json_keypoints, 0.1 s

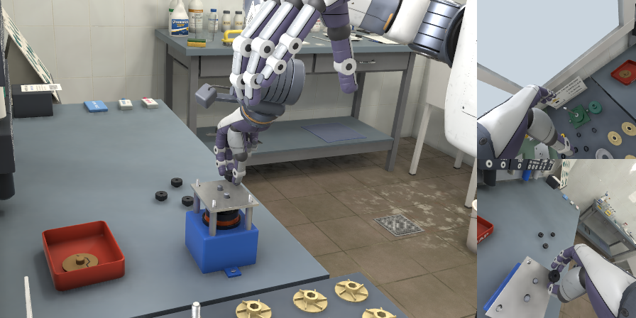R 484 -225 139, 0 0 -100, -1 -100 0, 28, tips 15 25 124, 23 68 126, 6 69 125, -10 41 66, -21 40 59. L 572 116 390, 0 0 -100, -100 0 0, 96, tips 15 12 123, 21 -106 124, 4 -106 125, -13 -107 122, -28 -104 102. Base. Camera 819 528 505, -39 -84 -38, -92 39 6
{"right": {"points": [483.6, -224.9, 259.0, 483.7, -200.5, 139.0, 483.5, -248.7, 138.9], "thumb": [14.8, 25.3, 123.8], "index": [23.3, 68.5, 125.8], "middle": [5.9, 68.6, 124.8], "ring": [-10.0, 40.7, 65.6], "little": [-21.2, 39.5, 59.0]}, "left": {"points": [572.3, 116.0, 510.3, 514.3, 115.9, 390.3, 630.3, 115.9, 390.2], "thumb": [15.1, 12.0, 123.1], "index": [21.1, -105.7, 124.2], "middle": [4.0, -106.2, 125.3], "ring": [-12.5, -106.9, 121.5], "little": [-28.1, -104.4, 102.2]}, "base": [0.0, 0.0, 0.000]}

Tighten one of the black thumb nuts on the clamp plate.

{"right": {"points": [482.9, -225.4, 259.0, 471.0, -204.0, 139.0, 494.5, -246.2, 138.9], "thumb": [14.6, 25.1, 123.9], "index": [23.3, 68.4, 125.8], "middle": [5.9, 68.7, 124.7], "ring": [-9.9, 40.3, 64.8], "little": [-21.7, 39.5, 58.5]}, "left": {"points": [572.1, 116.1, 510.7, 514.1, 116.0, 390.7, 630.1, 116.0, 390.7]}, "base": [0.0, -0.1, 0.000]}
